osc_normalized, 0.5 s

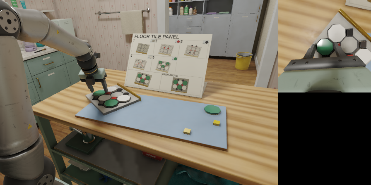R 491 130 48, 33 11 -94, 30 -96 0, 63. Camera -94 -420 411, 78 43 -45, 46 -89 -7

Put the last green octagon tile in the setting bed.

[0.032, -0.276, 0.163, -0.001, -0.001, -0.089, -0.27]
